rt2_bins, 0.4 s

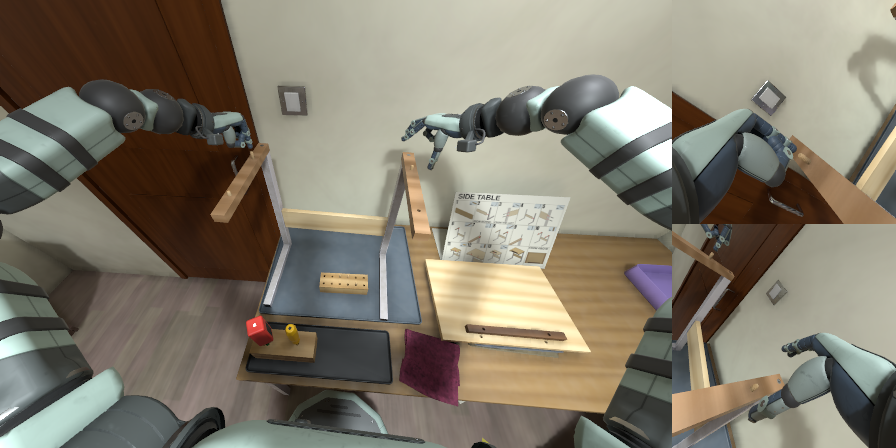R 635 -139 545, 21 27 -94, 75 57 33, 81, tips 13 -10 103, 19 86 105, 5 88 106, -9 33 56. L 644 283 530, 29 -19 -94, -90 27 -34, 0, tips 18 -37 67, 14 -40 105, 5 -36 62, -8 -34 55. Base. Head 6 48. Camera 134 8 822, 67 6 -74, 10 -100 0

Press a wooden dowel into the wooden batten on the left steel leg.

0 125 120 125 131 129 130 41 128 138 129 128 120 129 128 121 128 128 128 128 128 128 128 128 128 128 255 128 128 128 128 128 128 128 128 128 128 128 128 128 128 128 128 128
